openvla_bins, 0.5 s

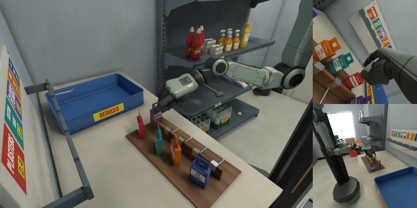R 29 21 700, -53 66 53, -71 0 -71, 0, tips 25 64 142, 27 103 150, 7 42 92, -13 40 81. Camera 552, -1 -84 -54

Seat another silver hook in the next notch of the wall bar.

152 170 160 126 122 127 0 128 128 128 128 128 128 128 128 128 128 128 128
